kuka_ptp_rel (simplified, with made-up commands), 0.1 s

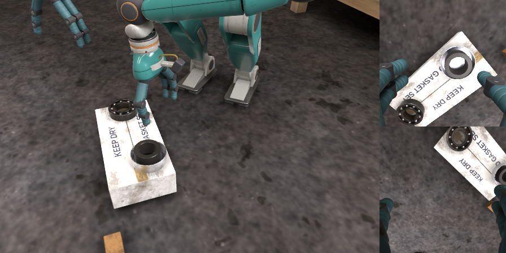R joints 84 73 -42 119 73 -93 -28, 523 -232 385, 0 0 -100, 0 100 0, 126, tips 0 -75 146, 12 74 147, -12 74 147. L joints 105 37 -78 90 -116 85 78, 525 34 260, -4 10 -99, 100 -1 -4, 91, tips 0 55 145, 12 -53 147, -12 -54 147. Torso joints 30. Camera 1011 353 687, -68 -33 -65, -44 90 0

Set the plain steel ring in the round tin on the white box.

END
